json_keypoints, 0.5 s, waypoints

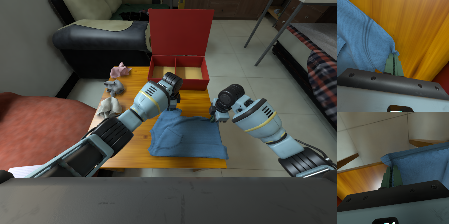R 530 -246 554, 0 2 -100, -100 1 0, 6. L 604 -18 555, 1 0 -100, 100 -1 1, 2. Base. Head 0 58. Camera 238 0 1106, 53 0 -85, 0 -100 0
{"right": {"points": [530.3, -247.7, 674.2, 543.4, -246.0, 554.2, 517.4, -245.7, 554.2]}, "left": {"points": [601.9, -17.1, 674.6, 614.5, -17.6, 554.7, 592.6, -17.4, 554.4]}, "base": [0.0, 0.0, 0.000], "head": [-0.001, 1.014]}

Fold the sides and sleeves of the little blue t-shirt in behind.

{"right": {"points": [524.5, -247.5, 676.8, 543.0, -245.9, 557.5, 515.6, -245.6, 556.4]}, "left": {"points": [596.5, -16.1, 690.2, 611.8, -16.5, 570.7, 590.7, -16.3, 569.8]}, "base": [0.0, -0.2, 0.000]}
